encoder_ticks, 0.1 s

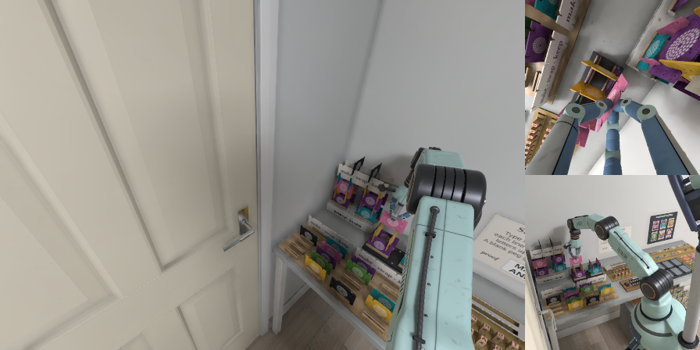R joints 66 53 55 11 69 13, 277 -597 157, 6 2 -100, 13 -99 -1, 0, tips 0 -8 146, 5 4 145, -5 4 145. Torso joints 279. Base. Camera 47 162 744, 70 -45 -55, -54 -84 0
2794,2647,2675,2175,2834,2198,0,0,-8,146,5,4,145,-5,4,145,279,0,0,2048

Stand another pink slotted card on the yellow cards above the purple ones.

2794,2650,2678,2175,2828,2198,31,0,16,129,-22,-13,120,24,-14,119,279,0,0,2048
